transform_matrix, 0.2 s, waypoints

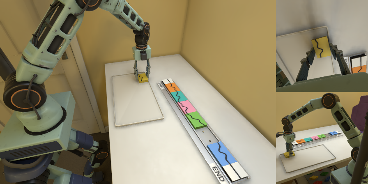R 492 305 34, 0 0 -100, 100 3 0, 57. Base. Camera 324 -435 526, 14 76 -64, 98 -21 -4
matrix: -0.032 0.999 -0.002 0.492 0.999 0.032 0.004 0.305 0.004 -0.002 -1.000 0.034; gripper: 0.057
base: 0.000 0.000 0.000

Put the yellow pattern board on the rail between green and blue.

matrix: -0.028 1.000 -0.002 0.492 1.000 0.028 0.004 0.304 0.005 -0.001 -1.000 0.052; gripper: 0.047
